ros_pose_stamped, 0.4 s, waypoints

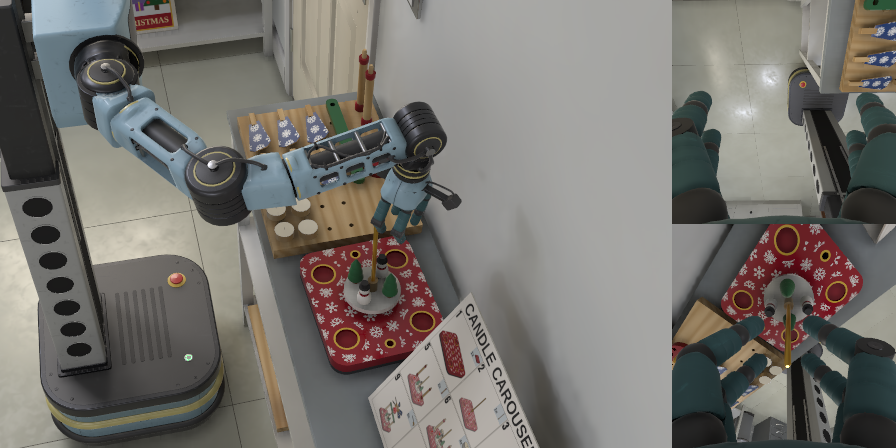R 507 -457 254, -4 6 -100, -71 -71 -1, 30, tips 19 -23 132, 19 23 131, -19 23 131, -19 -23 131. L 402 254 320, 0 0 -100, 0 -100 0, 112, tips 19 66 131, 19 -66 131, -19 -66 131, -19 66 131. Base. Camera 125 -1450 1475, 17 63 -76, 97 -22 4
right_pose: {position: {x: 0.5071, y: -0.4566, z: 0.2538}, orientation: {x: -0.923, y: 0.383, z: 0.029, w: 0.018}}
right_gripper: {position: 0.0299}
right_thumb: {thumb_x: 0.0186, thumb_y: -0.0233, thumb_z: 0.1315}
right_index: {index_x: 0.0186, index_y: 0.0228, index_z: 0.1312}
right_middle: {middle_x: -0.0186, middle_y: 0.0233, middle_z: 0.1311}
right_ring: {ring_x: -0.0186, ring_y: -0.0232, ring_z: 0.1311}
left_pose: {position: {x: 0.4021, y: 0.2538, z: 0.3198}, orientation: {x: -1.000, y: -0.001, z: 0.001, w: 0.001}}
left_gripper: {position: 0.1117}
left_thumb: {thumb_x: 0.0186, thumb_y: 0.0661, thumb_z: 0.1310}
left_index: {index_x: 0.0186, index_y: -0.0661, index_z: 0.1310}
left_middle: {middle_x: -0.0186, middle_y: -0.0661, middle_z: 0.1310}
left_ring: {ring_x: -0.0186, ring_y: 0.0661, ring_z: 0.1310}
base: {forward: 0.0000, left: 0.0000, turn_left: 0.000}

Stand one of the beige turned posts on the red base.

right_pose: {position: {x: 0.5140, y: -0.3754, z: 0.2956}, orientation: {x: -0.996, y: 0.092, z: -0.014, w: 0.002}}
right_gripper: {position: 0.0298}
right_middle: {middle_x: -0.0186, middle_y: 0.0228, middle_z: 0.1310}
right_ring: {ring_x: -0.0186, ring_y: -0.0233, ring_z: 0.1311}
left_pose: {position: {x: 0.4018, y: 0.2542, z: 0.3199}, orientation: {x: -1.000, y: -0.001, z: 0.000, w: 0.000}}
base: {forward: -0.0002, left: 0.0000, turn_left: 0.000}
